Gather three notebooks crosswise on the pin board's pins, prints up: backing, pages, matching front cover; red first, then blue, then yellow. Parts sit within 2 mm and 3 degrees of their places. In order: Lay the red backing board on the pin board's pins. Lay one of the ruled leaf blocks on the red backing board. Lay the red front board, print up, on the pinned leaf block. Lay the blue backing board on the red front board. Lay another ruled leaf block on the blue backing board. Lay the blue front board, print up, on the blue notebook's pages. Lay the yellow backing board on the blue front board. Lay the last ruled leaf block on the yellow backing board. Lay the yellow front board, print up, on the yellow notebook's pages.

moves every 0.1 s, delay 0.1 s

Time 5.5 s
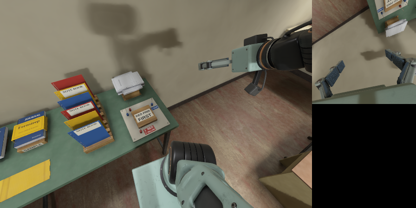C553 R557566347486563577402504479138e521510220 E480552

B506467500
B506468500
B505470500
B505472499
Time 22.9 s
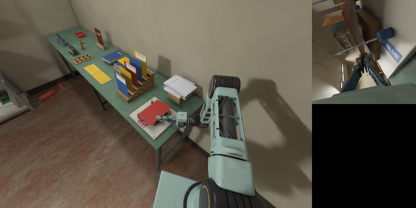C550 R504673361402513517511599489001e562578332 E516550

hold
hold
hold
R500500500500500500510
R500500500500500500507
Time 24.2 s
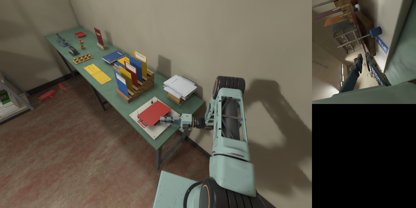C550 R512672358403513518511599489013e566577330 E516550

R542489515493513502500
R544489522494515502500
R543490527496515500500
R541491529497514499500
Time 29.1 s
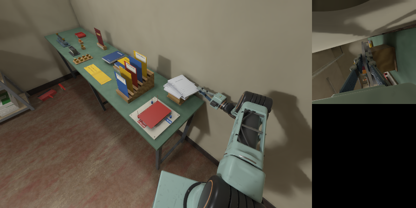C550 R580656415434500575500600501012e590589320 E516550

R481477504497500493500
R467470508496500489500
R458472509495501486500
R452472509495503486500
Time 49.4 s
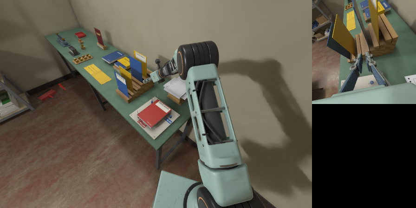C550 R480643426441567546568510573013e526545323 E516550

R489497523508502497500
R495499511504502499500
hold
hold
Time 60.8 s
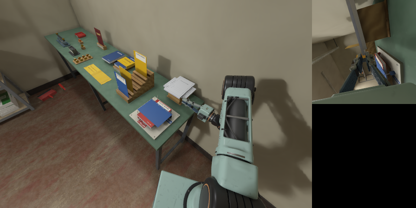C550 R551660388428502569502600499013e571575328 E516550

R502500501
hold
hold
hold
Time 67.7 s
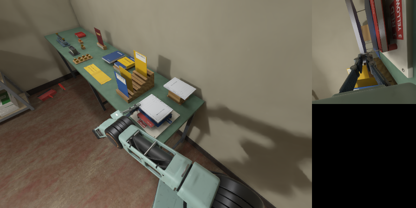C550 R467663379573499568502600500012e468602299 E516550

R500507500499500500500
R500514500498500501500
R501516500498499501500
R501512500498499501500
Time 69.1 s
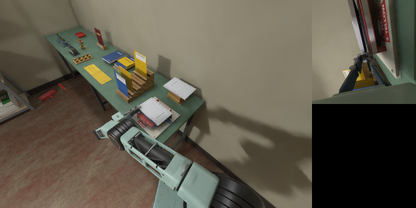C550 R467670379573504568498600497016e469606299 E516550

R487498490
R478491486499498498500
R474479488497495496500
R478476496495492494500
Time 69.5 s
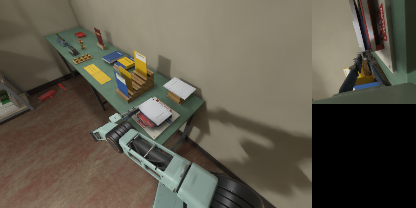C550 R462668376573503569499600496016e467606296 E516550

R483484503493489492500
R487491507492487489500e494476495
R491494508493487488500
R493495508494487489500
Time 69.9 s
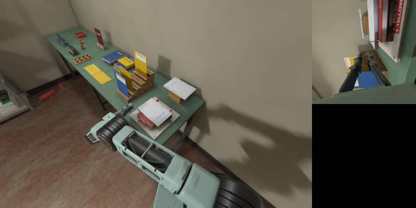C550 R454661376561502579513598488016e464595294 E516550

R495497508494486489500
R495497508494486488500
R496497508494487488500
R497498508494487489500
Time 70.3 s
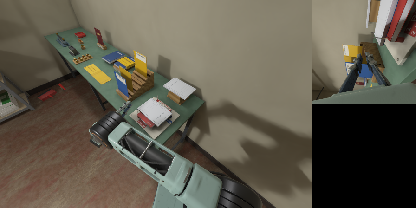C550 R451659379544500590533593484016e463586294 E516550

R498498508494486489500
R499498509495486488500
R499498509495487488500
R499499508495487488500
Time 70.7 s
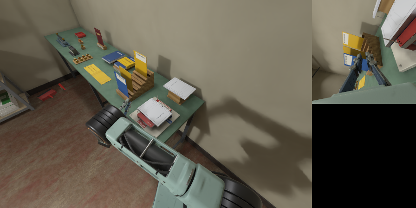C550 R450658383524501597552584486016e464578294 E516550

R499499508495487488500
R499500509495486488500
R500499509495486488500
R501499509495486488500
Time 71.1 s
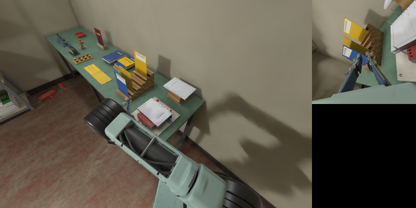C550 R450658387505506600569572493016e466572294 E516550

R500500508495487488500
R500500509495487488500
R500499509495486489500
R501499508495486489500
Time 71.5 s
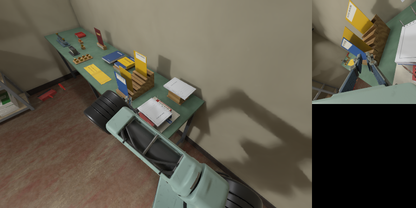C550 R450658390488513599580560502016e468565295 E516550

R501500508495486488500
R500501508495486488500
R500500509496486488500
R501500509496486488500
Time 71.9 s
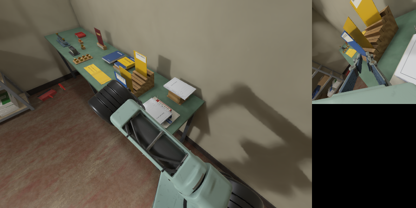C550 R450658394469525592588544518016e473559298 E516550

R500500508495486488500
R500500508495486488500e513487507
R500500509495486488500
R500501509495486488500
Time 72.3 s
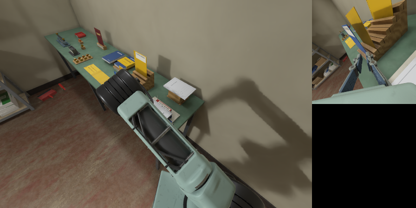C550 R450658397458535584590531532016e479553301 E516550

R500500509496486488500
R500500508496486488500
R499500509496486488500
R499500510496486488500
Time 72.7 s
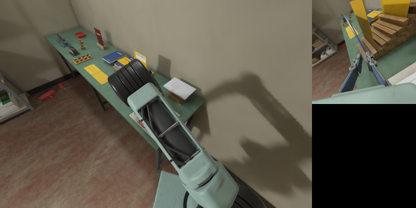C550 R450658402449550570585515551016e486549306 E516550

R499502510496486487500
R499501509497487488500e517498511
R499500508498489491500
R499501505499492494500
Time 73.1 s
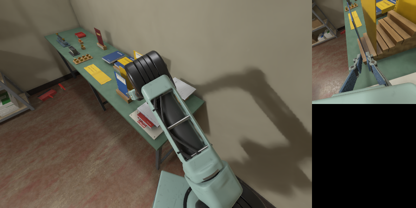C550 R450659406447563556575503567016e494547311 E516550

R499501502
hold
hold
hold
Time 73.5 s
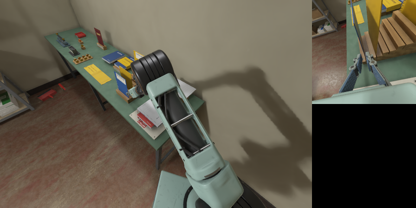C550 R449659408447567552570500572016e497548313 E516550

R492508506500500500512
R485516512
R483520515
R487516513501501500500
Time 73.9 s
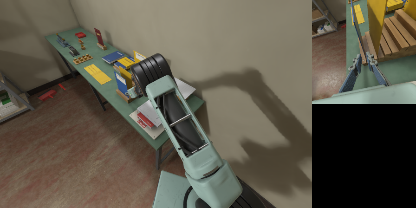C550 R446662410447567552570500572024e496552315 E516550

R493509507
R497503502
hold
hold
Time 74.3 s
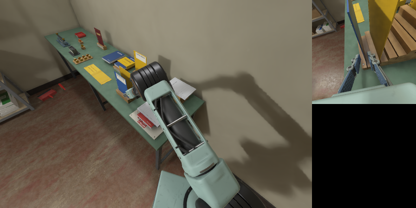C550 R442667414447566553570500571028e495558317 E516550

R500500500500500500472
hold
hold
hold
hold
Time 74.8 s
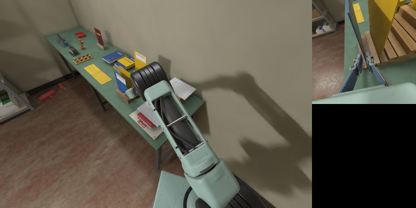C550 R442667414447566553570500571008e495558317 E516550

hold
R500497499
R501484496499501501500
R501470492498504503500
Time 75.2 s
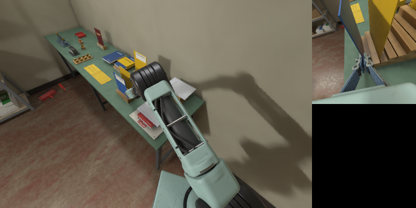C550 R443666414447566553570500571001e495558317 E516550

R498468485496508506500e501470484
R493471478494512510500e497471480
R494477477493514511500e496474480
R496479479493514511500e497476480
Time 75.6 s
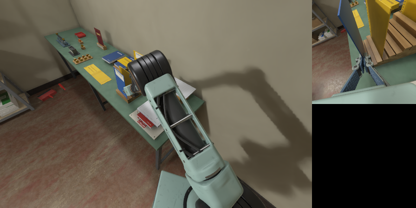C550 R442654408447565555578510562001e495545311 E516550

R497480480493514511500e496479480
R498481479494514511500
R499483480495514511500
R499484481495514512500
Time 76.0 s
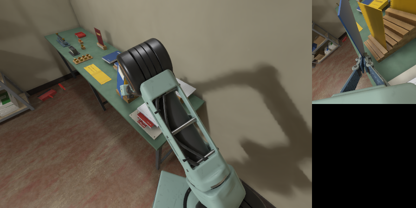C550 R441645399449562560586529543001e493536301 E516550

R500485482495513512500
R501487483496513512500
R502488483497514512500
R503490483497514512500
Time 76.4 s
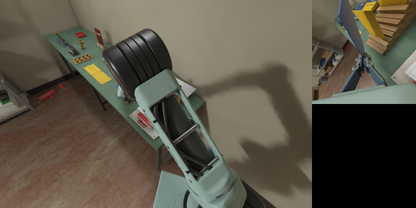C550 R441638390451557566585547523001e491529293 E516550

R504492484498514513500
R506494486498514513500
R507496487499514512500
R508497487500514512500
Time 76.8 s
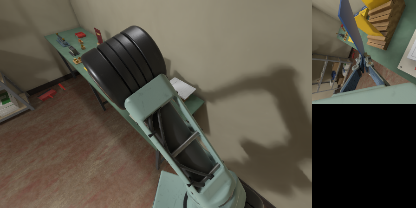C550 R443635383455551574577563503001e488526285 E516550

R510500488500514513500e487503488
R511503489501514513500e487506491
R512505490502513512500e487509494
R514507491503514512500
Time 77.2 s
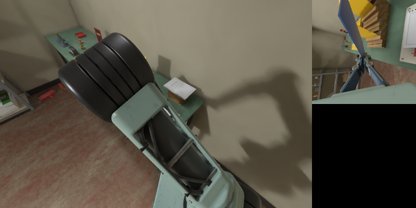C550 R447635378463543582562577488001e484527280 E516550

R516509492503514512500
R517510493503514513500
R517511493504513513500
R518512493504513512500
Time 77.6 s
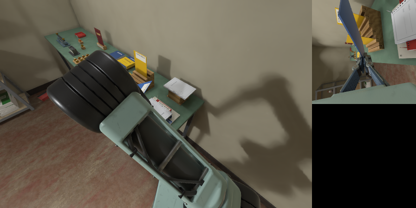C550 R454638375473534590543588480001e478533280 E516550

R519513494504513512500
R520512495504513513500
R522513495504513513500e487523505
R523514496505513513500
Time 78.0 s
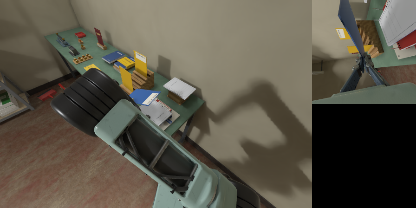C550 R462643372486525596521595479001e472542282 E516550

R525515497505512513500
R528516498505512514500
R527514500505509512500
R522512501505506509500
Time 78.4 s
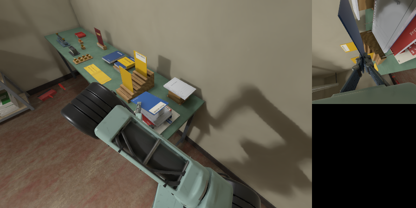C550 R473650370500516599497599484001e468552286 E516550

R513508501
R504503501501501501500
hold
hold
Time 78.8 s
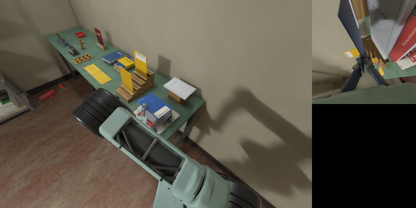C550 R480653371505512599488599489001e467559290 E516550

hold
R500503500
R501507499
R501509499
R500509500
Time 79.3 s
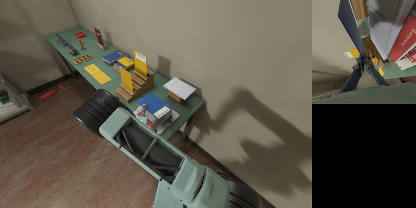C550 R480655371505512599488599489001e467560290 E516550

R500510500
R500513500e496513501
R500516500e494516499
R500517500e495517500
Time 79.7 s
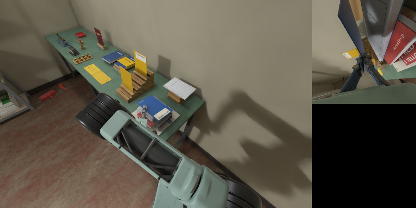C550 R480660371505512599488599489001e465565291 E516550

R500515500e498514503
R500511500
R500506500
hold
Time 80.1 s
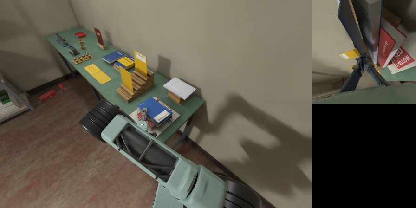C550 R480666371505512599489599489001e464571291 E516550

hold
hold
R500500500500500500510
R500500500500500500507
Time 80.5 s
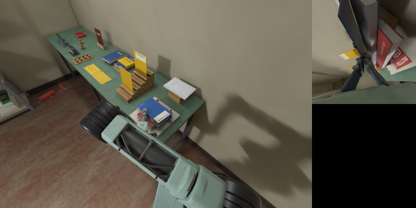C550 R480666371505512599489599489001e464572292 E516550

hold
hold
R497500494
R493500485
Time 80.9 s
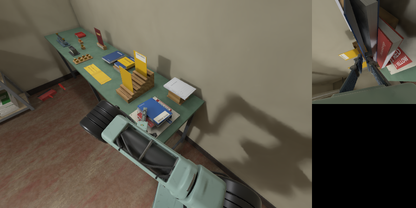C550 R480666371505512599489599489013e464572292 E516550

R488496477500500499500
R486488475499499497500
R486485481498496493500
R488487492497494487500
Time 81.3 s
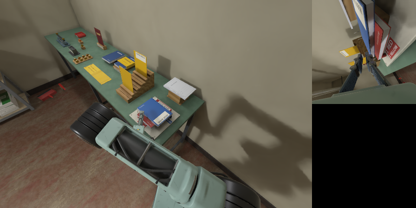C550 R475663361503513599492599487013e462568287 E516550

R489491499495492484500
R490492502495492483500
R491492503495491484500e502482490
R491493504495491484500e503482491
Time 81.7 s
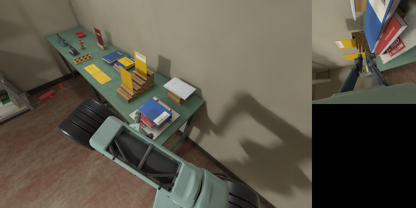C550 R470659360496520598517597481013e463560283 E516550

R491493505495490484500
R491493507495490484500
R491493509495490484500
R492493510495490485500
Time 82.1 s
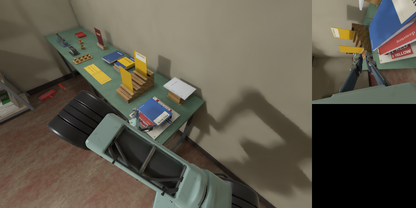C550 R466656363487529595543588479013e465552280 E516550

R493493512496489485500
R493494514495489485500
R493494515495489485500
R494494517495488486500
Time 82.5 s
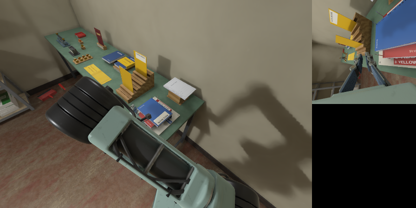C550 R462653369480539590565574482013e470544280 E516550

R494495520495488487500
R494495523495487487500
R494496524495486487500
R496496526495486487500
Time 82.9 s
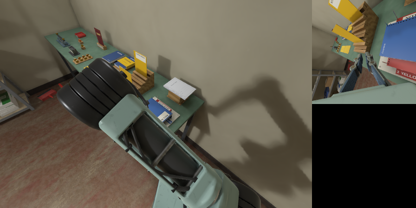C550 R460651376474548583580560490013e476537283 E516550

R497497526496486487500e517494515
R497497526497486488500
R497498524498485488500
R498498524499484489500
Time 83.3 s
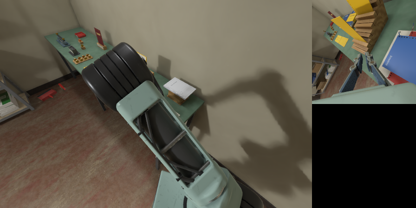C550 R458650388468559574590543505013e484534290 E516550

R498500523500484490500
R499500523501483490500
R499501521502483490500
R499501521502483490500
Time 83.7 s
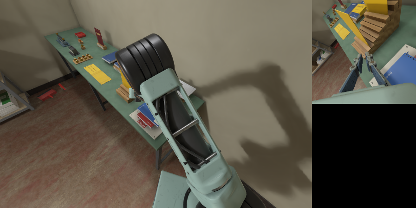C550 R457649398461565566592527527013e494534300 E516550

R499501520502483491500e525507523
R500501520503483491500e527508523
R500502519504483492500e529510523
R500502518504483493500e527512521
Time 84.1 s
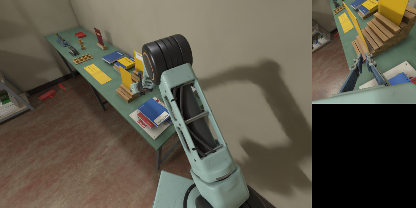C550 R457650408455568557584511553013e505537310 E516550

R500502516503485494500
R501501513503487494500
R501501509502491496500
R500501503501496498500
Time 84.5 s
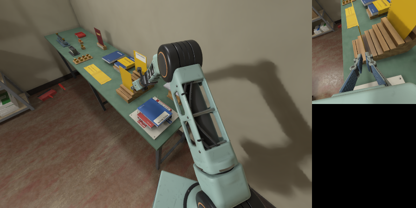C550 R458651415450570551572500570013e513542318 E516550

hold
hold
hold
R494508508500499500515
